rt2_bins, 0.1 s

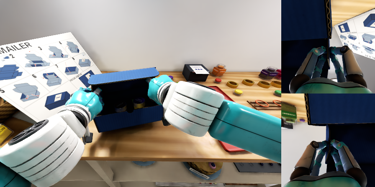R 456 -103 149, 91 3 -41, 26 73 63, 2, tips 0 -7 123, 8 0 125, 0 8 123, -10 0 124. L 443 102 141, 95 -2 -31, -19 74 -65, 4, tips 0 11 121, 6 0 122, 0 -6 123, -10 0 124. Base. Head -8 39. Camera 159 -13 359, 77 -11 -63, -14 -99 0

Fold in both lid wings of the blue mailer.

0 126 127 123 125 116 131 255 128 128 128 128 128 128 128 128 128 128 128 128 126 129 124 131 119 123 255 128 128 128 128 128 128 128 128 128 128 128 128 128 128 128 128 128
